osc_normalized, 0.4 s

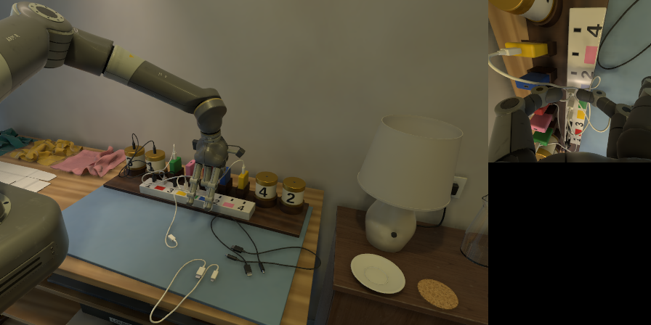R 711 -45 120, 22 2 -98, -98 -1 -22, 22, tips 0 -24 158, 30 125 157, 0 22 160, -30 124 157. Base. Camera -74 -423 627, 84 30 -45, 36 -93 4

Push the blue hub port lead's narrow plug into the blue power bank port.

[-0.004, 0.001, 0.029, 0.000, 0.000, 0.000, 0.72, 0.000, 0.006, -0.005, 0.000, 0.000, 0.000, 0.000, -0.006, -0.003, 0.000, 0.000, 0.000, 0.000, 0.000, 0.000]
